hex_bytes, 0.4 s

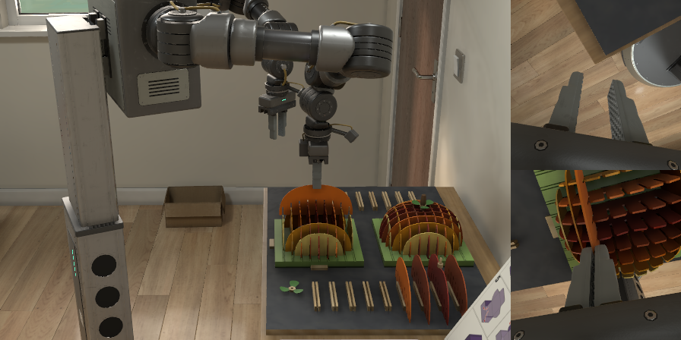R 142 719 1626, 0 100 0, -2 0 -100, 1. L 53 703 1951, 0 100 0, -69 0 -72, 26. Base. Camera 888, -1 39 92, 100 2 0

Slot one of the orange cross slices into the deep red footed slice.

8027FF96C800800800FF4800800800800800800C33800800800
